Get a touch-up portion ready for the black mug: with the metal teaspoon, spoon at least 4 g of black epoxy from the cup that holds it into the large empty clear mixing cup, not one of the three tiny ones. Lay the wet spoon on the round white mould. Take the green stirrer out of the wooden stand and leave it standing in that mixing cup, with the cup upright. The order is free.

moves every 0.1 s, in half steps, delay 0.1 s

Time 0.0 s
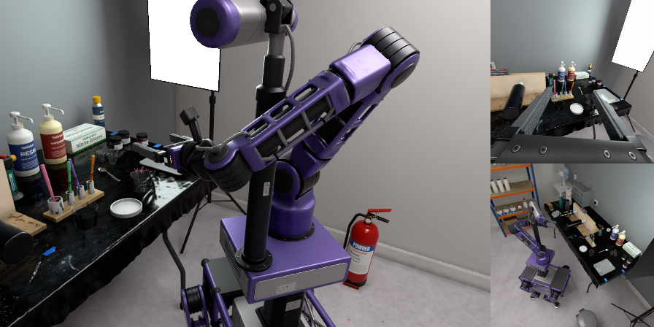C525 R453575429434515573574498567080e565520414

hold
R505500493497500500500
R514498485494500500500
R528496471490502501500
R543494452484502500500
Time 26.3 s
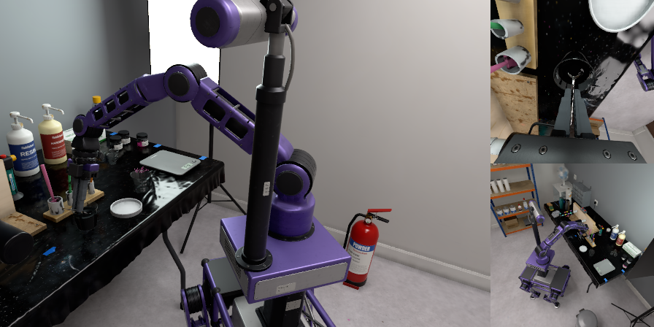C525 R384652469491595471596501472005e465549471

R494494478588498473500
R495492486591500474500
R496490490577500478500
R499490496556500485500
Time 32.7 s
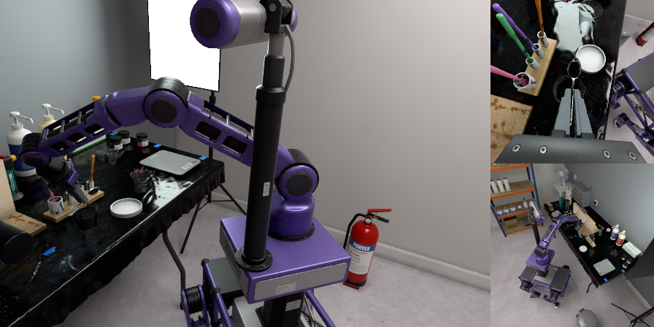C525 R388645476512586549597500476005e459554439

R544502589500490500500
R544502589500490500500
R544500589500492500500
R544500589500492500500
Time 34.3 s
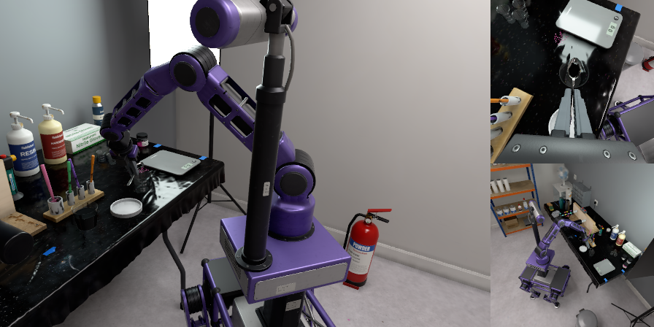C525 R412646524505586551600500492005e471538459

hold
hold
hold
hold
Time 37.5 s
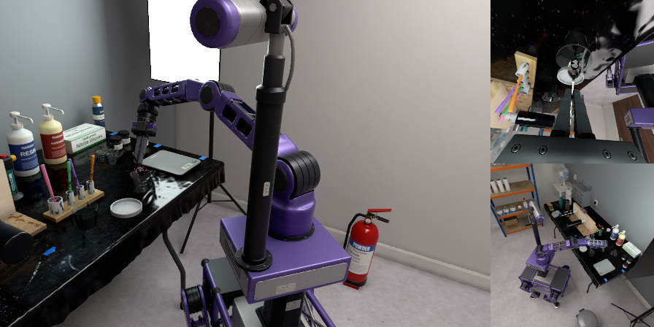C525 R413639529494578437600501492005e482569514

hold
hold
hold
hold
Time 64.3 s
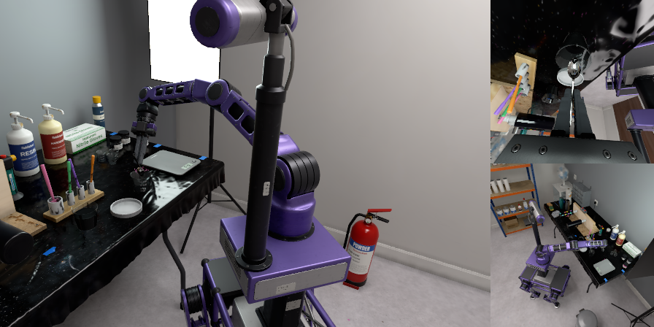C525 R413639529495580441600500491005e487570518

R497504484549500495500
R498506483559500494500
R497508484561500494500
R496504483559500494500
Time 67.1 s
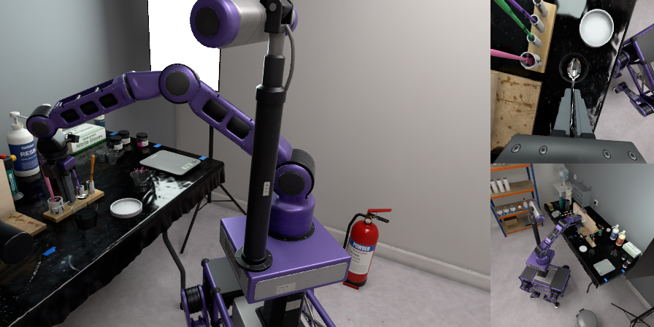C525 R383640465504599515596500471005e462549462

hold
R501506502487500503500
R501514504474500507500
R501518510467500510500
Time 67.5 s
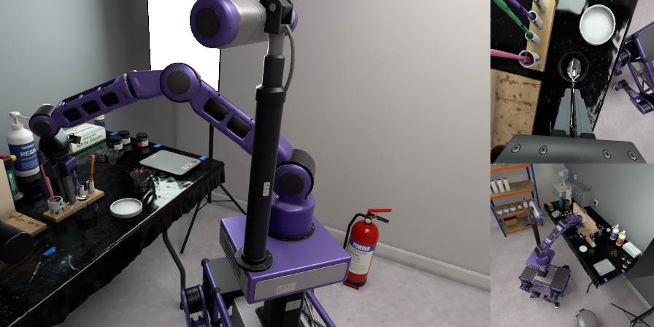C525 R383641465503600509596500472005e463549463

R502520509462500512500
R502522511462500512500
R503524513462500512500
R503526513464500510500
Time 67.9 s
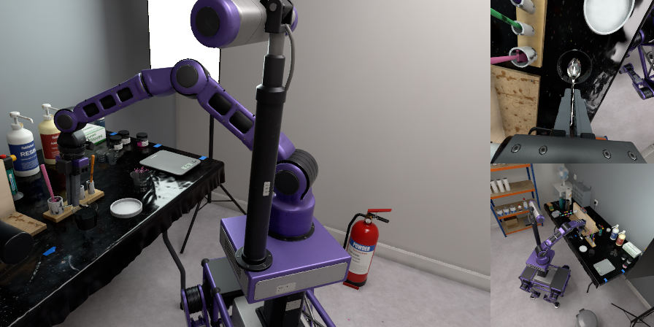C525 R383646467495598482596500472005e467549477

R505522514464500510500
R503520513467500510500
R503516513471500509500
R502512509477500507500
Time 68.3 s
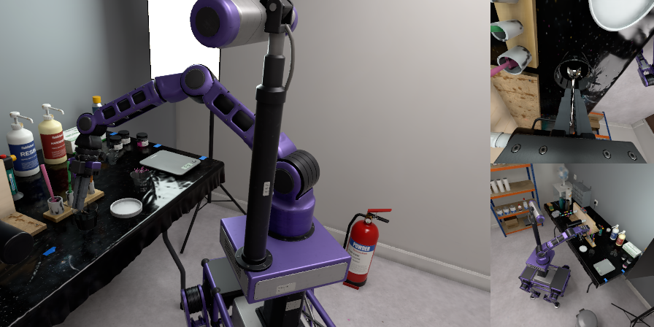C525 R384651470487590458596500472005e471556493

R501508507486500505500
hold
R500502500502500499500
R499500493514502495500
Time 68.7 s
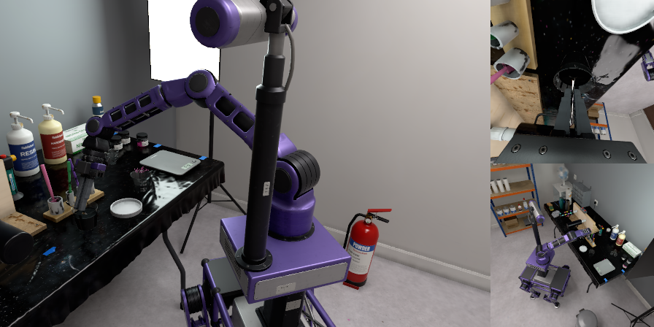C525 R384652471485585450596500472005e473560500

R499498490529500491500
R497494487538500488500
R495494488539500490500
R496494490539500490500
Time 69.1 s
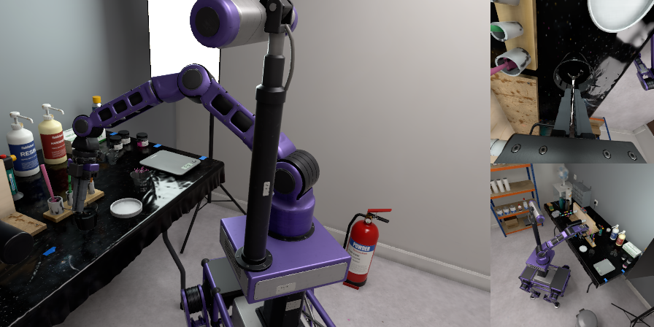C525 R384652469491595469596500471005e469555490

R498498491538500488500
R496500490538500488500
R498500489538500488500
R498500489538500488500
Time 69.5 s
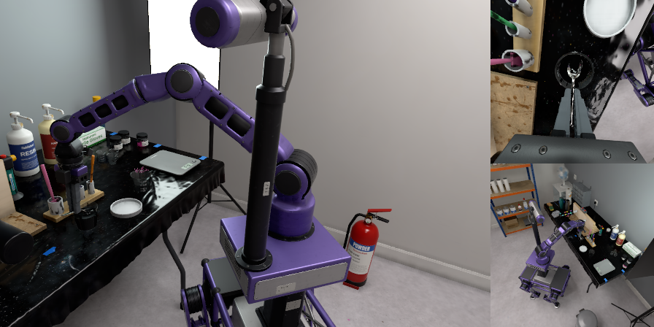C525 R383651467499600497596500471005e464551474

R498502491538500488500
R498504491538500488500
R499502493539500490500
R500502494539500490500
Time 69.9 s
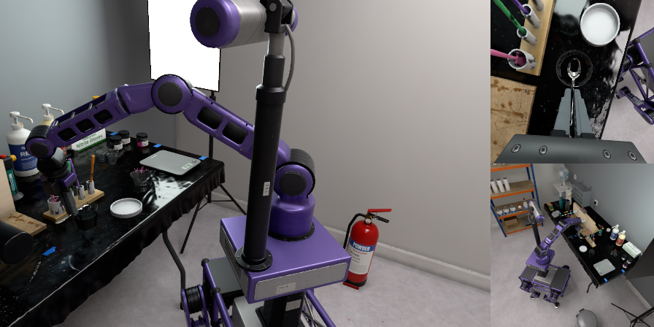C525 R383651465508597525596500471005e459555459

R500498497536500490500
R499494498525500492500
R500488500513500497500
R501490502504500499500
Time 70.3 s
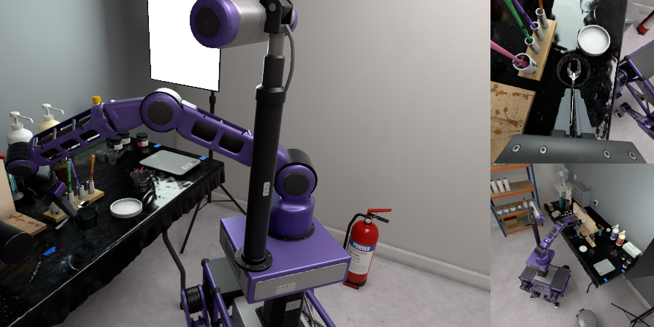C525 R382650464513588545596500471005e455561447

R501496502502500499500
hold
R500500500
hold
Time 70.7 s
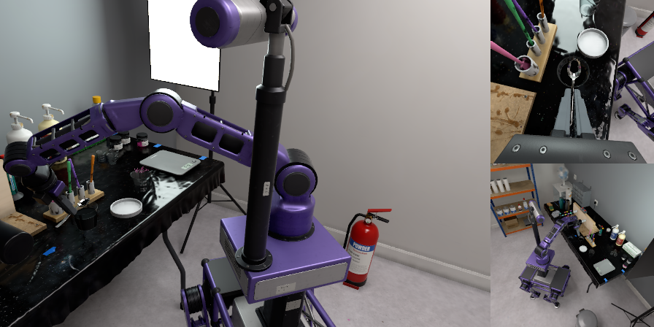C525 R382649465514587546596500471005e455562446

hold
hold
hold
hold
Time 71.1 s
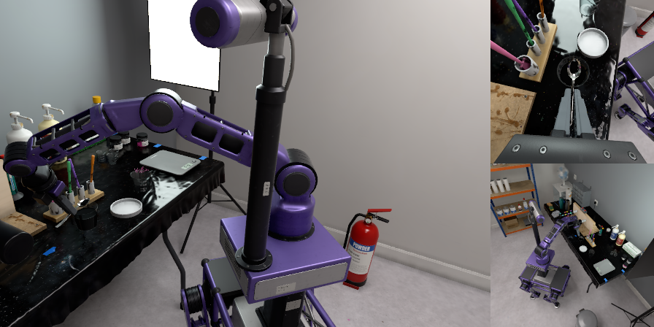C525 R382649465514588546596500471005e454562446

hold
hold
hold
hold
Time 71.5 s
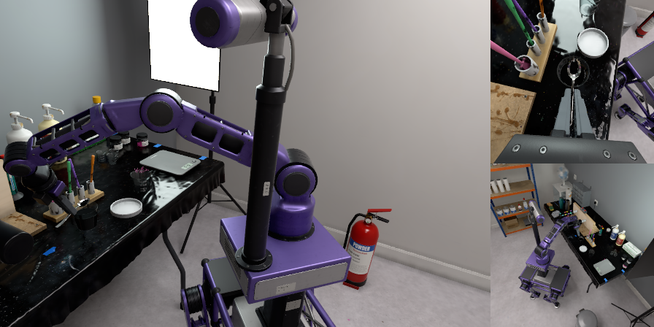C525 R382649465514588546596500471005e455562446

hold
R500496500
R501492502
R504486507
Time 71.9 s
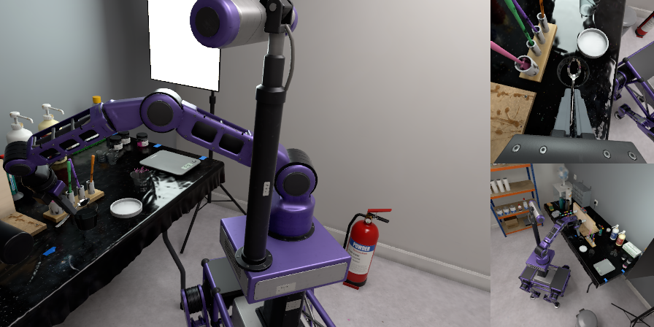C525 R382649465514588546596500471005e455561446

R507484518500498500500
R515482532500496500500
R524484546500496500500
R531488563500494500500
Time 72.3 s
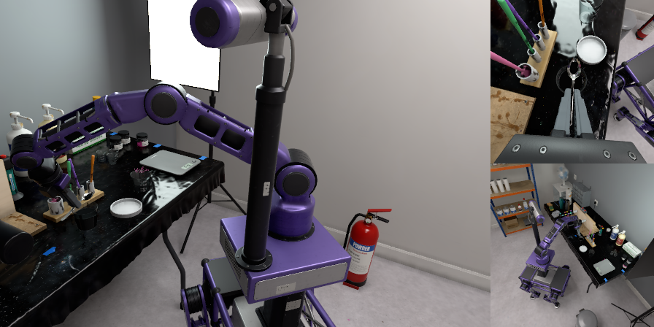C525 R385645470513588547596500473005e457557448

R537496576500492500500
R540500582500492500500
R538500581500492500500e529464530
R538500581500492500500
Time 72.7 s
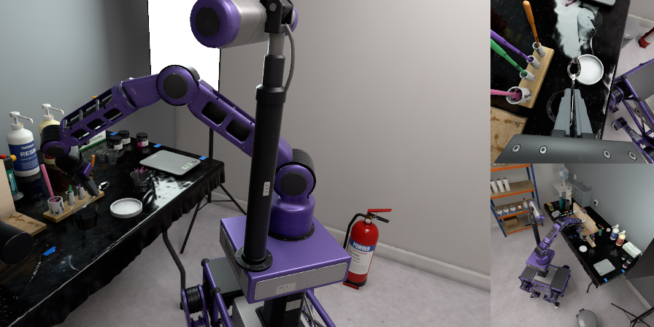C525 R393645486510588547598500479005e463548456

R541500581500492500500
R542502585500492500500
R542502588500492500500
R541500584500492500500
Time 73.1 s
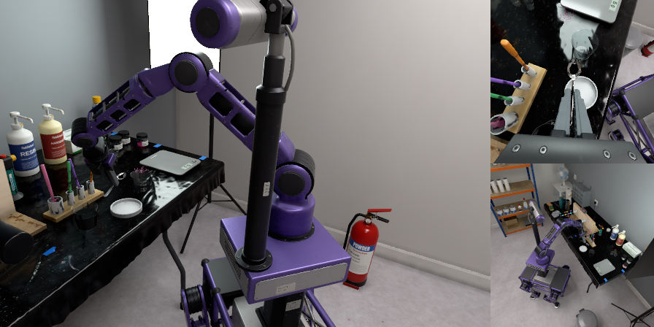C525 R402645504507588548599500485005e469541463

R537500576500492500500
R532500565500494500500
R526502554500496500500
R517500538500496500500
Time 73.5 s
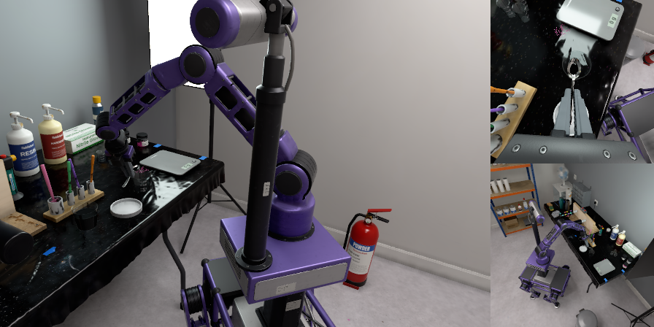C525 R410645520505588547599500490005e474537470

R511500522
R505500509
hold
R500500500
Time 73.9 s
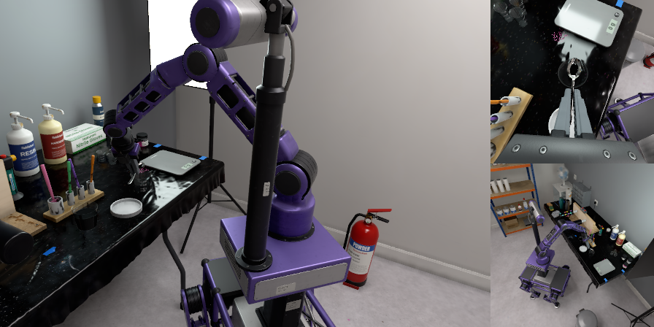C525 R412645524504588547600500491005e476537473

hold
hold
hold
hold
